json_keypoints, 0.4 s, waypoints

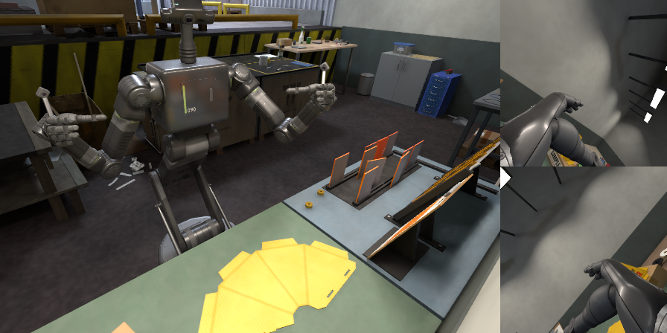R 271 -423 1215, 64 75 17, 71 -66 26, 96, tips 15 -12 123, 21 106 124, 4 106 125, -13 107 122, -28 104 102. L 517 93 1275, -12 -98 16, -95 7 -29, 96, tips 15 12 123, 21 -106 124, 4 -106 125, -13 -107 122, -28 -104 102. Base. Camera 1018 -504 1487, -66 54 -53, 62 79 3
{"right": {"points": [194.9, -513.6, 1194.8, 230.2, -385.1, 1200.2, 312.2, -461.4, 1230.3], "thumb": [14.9, -12.0, 123.1], "index": [21.1, 105.6, 124.2], "middle": [3.9, 106.3, 125.3], "ring": [-12.5, 106.7, 121.6], "little": [-28.1, 104.4, 102.2]}, "left": {"points": [531.7, 210.4, 1254.9, 461.9, 96.9, 1257.8, 572.7, 88.9, 1291.3], "thumb": [15.0, 12.0, 123.1], "index": [21.1, -105.7, 124.2], "middle": [4.0, -106.2, 125.3], "ring": [-12.6, -106.9, 121.5], "little": [-28.1, -104.4, 102.2]}, "base": [0.0, 0.0, 0.000]}

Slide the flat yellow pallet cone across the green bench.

{"right": {"points": [317.3, -425.8, 1230.5, 336.0, -293.9, 1231.3, 403.3, -354.8, 1303.4]}, "left": {"points": [532.2, 210.5, 1254.7, 462.5, 96.9, 1257.7, 573.2, 89.0, 1291.3]}, "base": [0.2, 0.1, 0.000]}
